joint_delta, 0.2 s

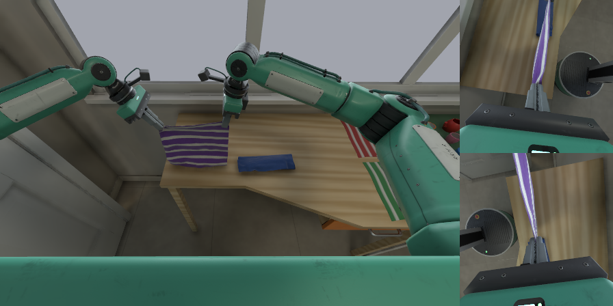R joints 79 20 -75 94 84 -89 -18, 584 16 973, 0 23 -97, 100 0 0, 2. L joints 79 57 -77 102 105 -75 -49, 582 238 967, -1 -47 -88, -100 1 0, 2. Torso joints 611. Base. Head 0 52. Camera 131 1 1394, 61 0 -79, 0 -100 0

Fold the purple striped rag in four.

R497495498477495505481499 L495486499476496501488498 B500500500
